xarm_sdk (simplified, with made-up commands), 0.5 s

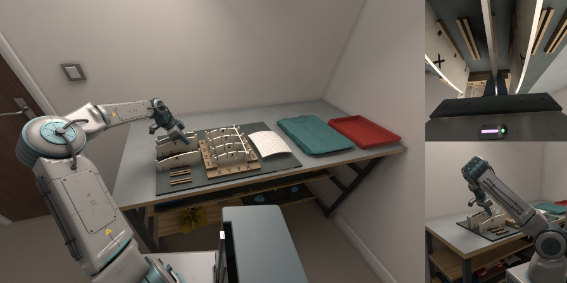R 19 -561 86, -49 -10 -87, 19 -98 0, 4. Base. Head -93 39. Camera -80 64 592, -4 -77 -63, -100 5 0
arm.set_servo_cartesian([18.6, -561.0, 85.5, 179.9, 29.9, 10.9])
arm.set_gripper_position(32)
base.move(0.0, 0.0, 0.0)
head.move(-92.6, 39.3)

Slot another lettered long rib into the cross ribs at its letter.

arm.set_servo_cartesian([14.5, -561.4, 165.4, 179.8, 29.9, 12.4])
arm.set_gripper_position(1)
